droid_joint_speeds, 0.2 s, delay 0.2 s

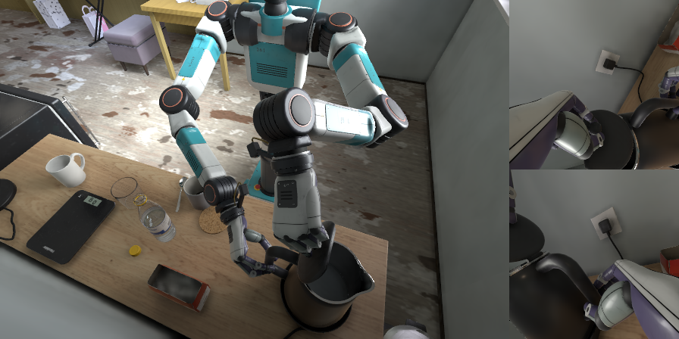R joints 72 7 -87 60 -138 9 -75, 677 205 903, 2 91 -41, 100 -2 0, 14, tips 15 36 121, 21 63 122, 4 66 122, -12 65 119, -28 65 108. L joints 81 31 -51 82 25 -101 13, 678 272 1092, 0 54 -84, -100 1 1, 0, tips 15 -36 122, 16 -65 123, 7 -32 71, -8 -28 65, -16 -31 57. Torso joints 371. Camera 857 255 1501, -57 -25 -78, -36 93 -4

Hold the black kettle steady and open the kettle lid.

[0.00, 0.00, -0.01, 0.00, 0.01, -0.01, 0.00, 1.00, 0.000, 0.000, 0.000, 0.000, 0.000, 0.000, 0.000, 0.000, 0.000, 0.000, 0.000, 0.000, 0.000, 0.000, 0.000, 0.01, -0.03, -0.04, 0.00, -0.04, -0.01, -0.02, 1.00, 0.000, 0.000, 0.000, 0.000, 0.000, 0.000, 0.000, 0.000, 0.000, 0.000, 0.000, 0.000, 0.000, 0.000, 0.000, 0.000]
